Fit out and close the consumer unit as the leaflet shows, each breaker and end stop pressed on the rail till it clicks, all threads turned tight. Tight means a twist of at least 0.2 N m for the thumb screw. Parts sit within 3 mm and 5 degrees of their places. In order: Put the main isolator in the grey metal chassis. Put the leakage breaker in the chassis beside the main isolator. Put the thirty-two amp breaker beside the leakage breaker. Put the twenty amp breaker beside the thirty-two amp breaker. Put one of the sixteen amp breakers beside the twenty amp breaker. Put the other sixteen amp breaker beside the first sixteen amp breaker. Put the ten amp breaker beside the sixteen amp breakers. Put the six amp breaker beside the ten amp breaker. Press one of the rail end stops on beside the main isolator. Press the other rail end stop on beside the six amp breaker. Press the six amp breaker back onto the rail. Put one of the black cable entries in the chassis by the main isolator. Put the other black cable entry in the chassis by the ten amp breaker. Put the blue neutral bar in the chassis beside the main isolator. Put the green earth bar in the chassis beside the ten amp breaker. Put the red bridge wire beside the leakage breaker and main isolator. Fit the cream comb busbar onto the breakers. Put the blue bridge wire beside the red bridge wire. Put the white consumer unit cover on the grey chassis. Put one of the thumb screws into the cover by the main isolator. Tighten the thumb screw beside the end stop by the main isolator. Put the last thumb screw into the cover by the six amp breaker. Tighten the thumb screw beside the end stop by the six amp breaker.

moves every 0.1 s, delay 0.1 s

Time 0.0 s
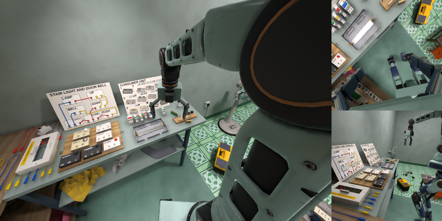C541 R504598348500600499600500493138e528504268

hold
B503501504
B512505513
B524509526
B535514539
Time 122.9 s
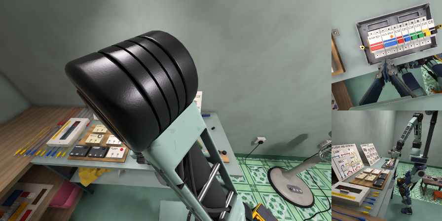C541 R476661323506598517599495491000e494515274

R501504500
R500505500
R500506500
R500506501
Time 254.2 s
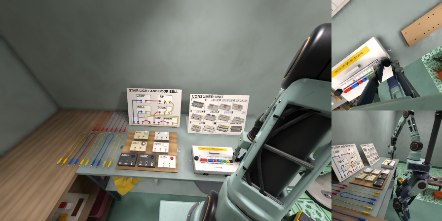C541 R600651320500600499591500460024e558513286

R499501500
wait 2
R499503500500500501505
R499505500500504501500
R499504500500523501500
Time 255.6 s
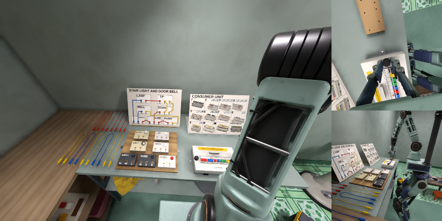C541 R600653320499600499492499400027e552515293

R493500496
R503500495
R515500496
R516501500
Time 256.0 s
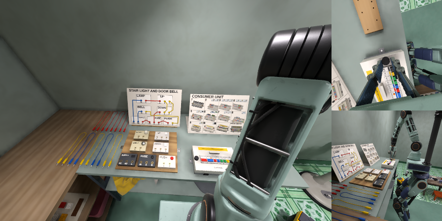C541 R599653320500600500492500400028e552514292

R506500505
R491500507
R480500504
R483500499
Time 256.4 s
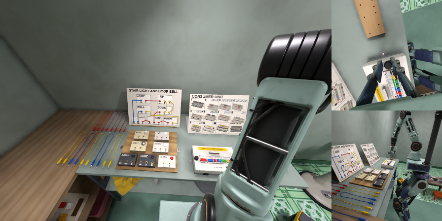C541 R600653321499600499491499400028e552515294

R495500494
R510500492
R521500495
R517500500
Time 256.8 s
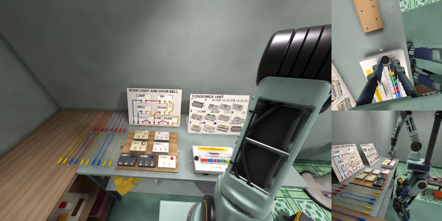C541 R600653319500600500492500400028e554515292

R505500506
R490500507
R480500504
R483500499
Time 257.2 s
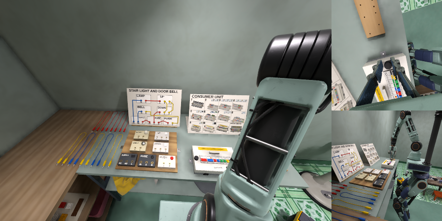C541 R601653321499600499491499400028e553516294

R494500494
R510500493
R521500495
R517500500
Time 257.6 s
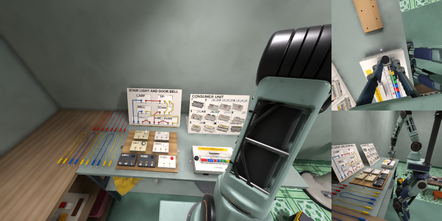C541 R599653320500600500492500400028e552514292

R506500506
R490500507
R480500504
R483500499
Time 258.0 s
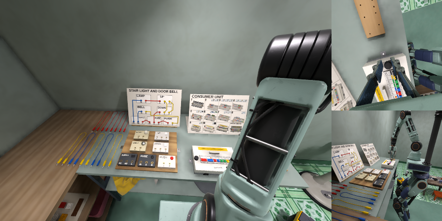C541 R600653321499600499492499400028e552515294

R495500494
R510500493
R521500495
R517500500
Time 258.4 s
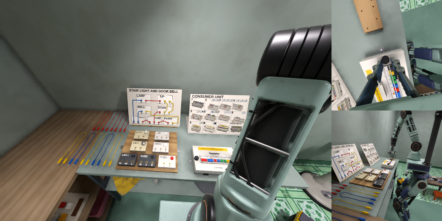C541 R599653320500600500492500400028e552514292

R505500506
R490500507
R480500504
R484500499
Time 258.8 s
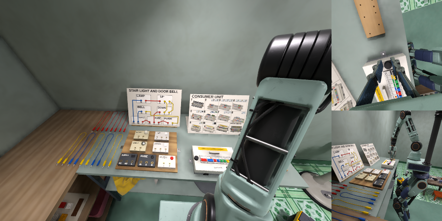C541 R600653321499600499492499400028e552515294

R494500494
R510500493
R521500495
R517500500
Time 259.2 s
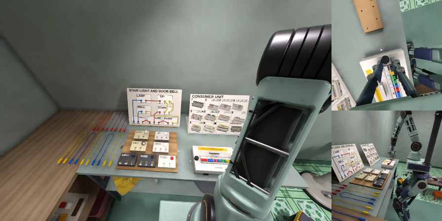C541 R599653320500600500492500400028e552514292

R505500506
R490500507
R480500504
R483500499
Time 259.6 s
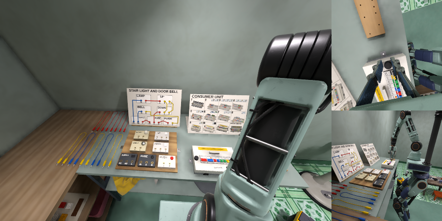C541 R600653321499600499492499400028e552515294

R495500494
R510500493
R520500495
R517500500
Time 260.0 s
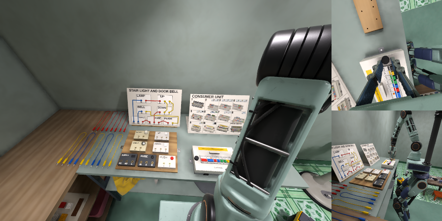C541 R600653319500600500492500400028e554515292

R505500506
R490500507
R481500504
R489500501
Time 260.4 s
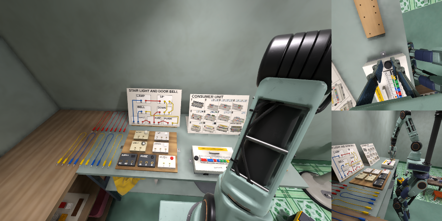C541 R601653321499600499491499400028e553516294

R502500498
R506499498
hold
R500500500
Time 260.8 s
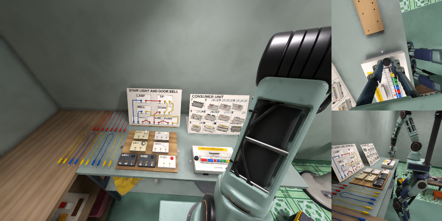C541 R600653320499600499492499400027e552515293

hold
hold
hold
R494500497
R492500495
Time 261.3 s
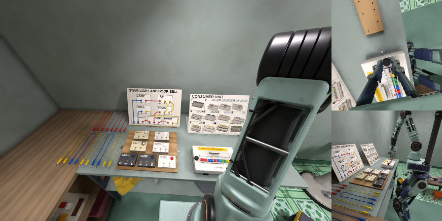C541 R600653320499600499492499400027e552515292

R503500495
R516500496
R516500500
R506500505
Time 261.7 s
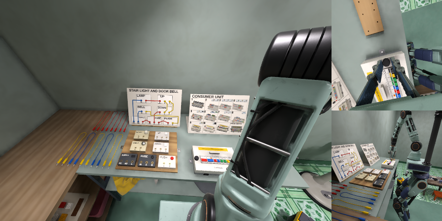C541 R603653319499600500492500400028e554515293

R490500507
R480500504
R483500499
R494500494
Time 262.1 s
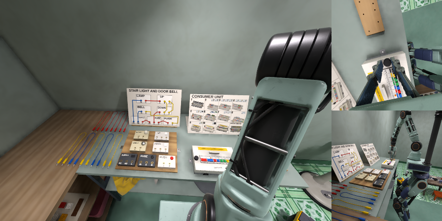C541 R599653321499600499492499400028e552515294

R510500493
R520500495
R517500500
R506500506
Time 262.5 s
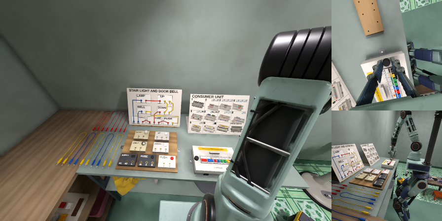C541 R602653319499600500492500400028e554515293

R490500507
R479500504
R483500499
R494500494
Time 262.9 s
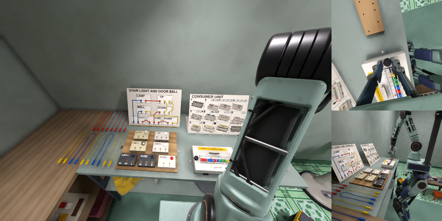C541 R599653321500600499492499400028e552515294

R510500493
R521500495
R519501500
R507501506
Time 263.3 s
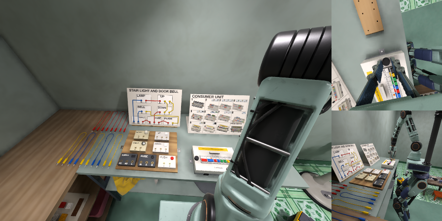C541 R602653319500600499492499400028e554515293

R490500507
R480499504
R486499501
R501500498501496500503
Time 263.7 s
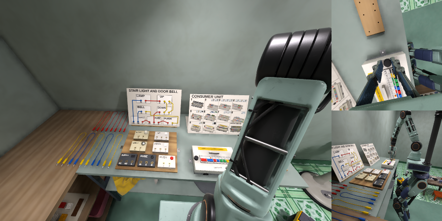C541 R599653321500600499492499400027e551515293

R505500498500477501500
R503500499500457501500
R500500500500449501500
R500500500500450500500
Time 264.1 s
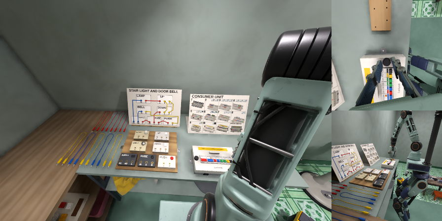C541 R600653320499600499535500406031e556514290

R500500500500469500500
hold
hold
R500500500500500500483
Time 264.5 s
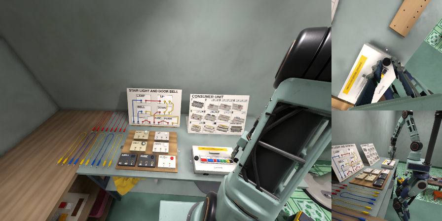C541 R600653320499600499567500426031e557514288

hold
hold
hold
R500500500500503500500
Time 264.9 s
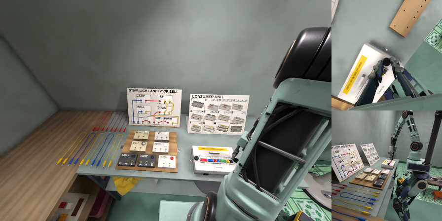C541 R600653320499600499568500426024e557514288

R500500500500514500500
R500500500500526500500
R500500500500532500500
R500500500500532500500
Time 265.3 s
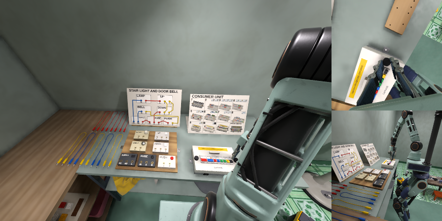C541 R600653320499600499546500411024e556514290

R500500500500533500500
R500500500500534499500e490502508
R500500500500534499500
R500500500500531500500
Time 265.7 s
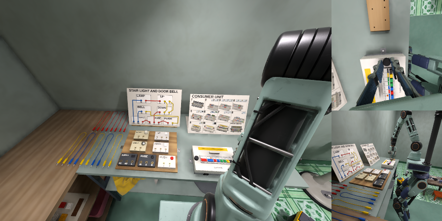C541 R600653320499600499506499400024e553515292

R501500500500520500500
hold
hold
hold
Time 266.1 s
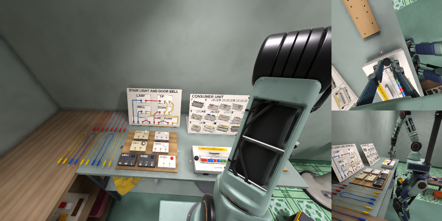C541 R600653320499600499477499403024e551515294

hold
R501499499
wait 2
R502499499500508500500
R502499499500515500500
R501499499500512500500
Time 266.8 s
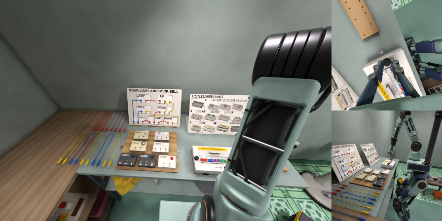C541 R600653320499600500470499405024e551515294

hold
hold
hold
R500499500500502500510
hold
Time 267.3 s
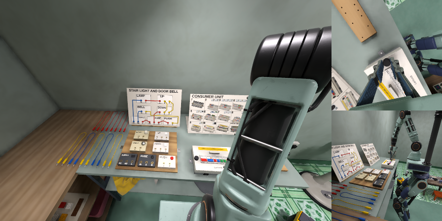C541 R600653320499600500464499407024e551515295

hold
hold
R500500500
R500497499
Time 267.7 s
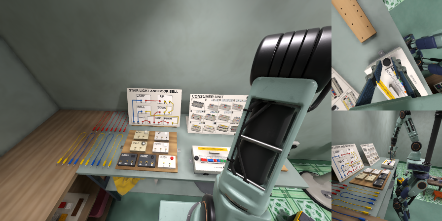C541 R600653320499600500463499407034e551515295

R500491499499500500504
R499483499
R500475498500500499520
R500466494
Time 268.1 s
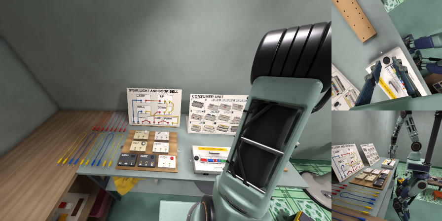C541 R600647320499600499463499407039e549514292

R499460490500500500529
R499456489
R500457488500500500519
R500468490
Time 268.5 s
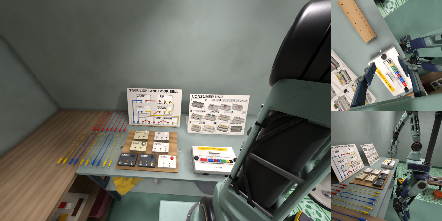C541 R600629316500600500463500407076e543507278

R500480494
R500490498
hold
hold
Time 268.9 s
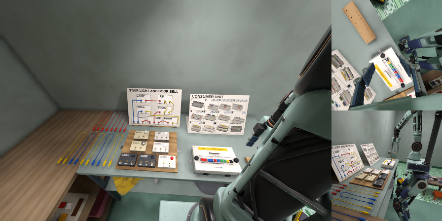C541 R600621313500600500463500407080e541505268

hold
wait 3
R499500500
hold
hold
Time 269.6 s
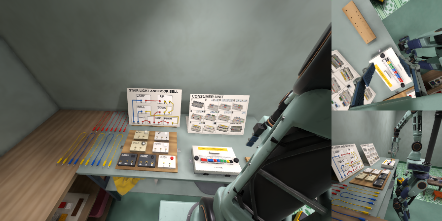C541 R600621313500600500463500407080e541505268

hold
hold
hold
hold
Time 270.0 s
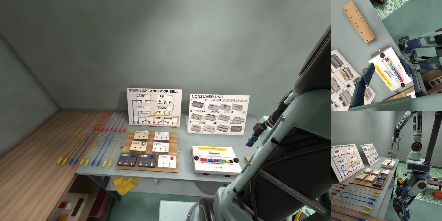C541 R600621313500600500463500407080e541505268

hold
hold
hold
hold
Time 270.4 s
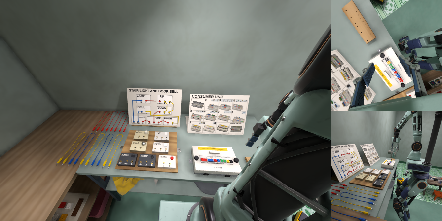C541 R600621313500600500463500407080e541505268

done
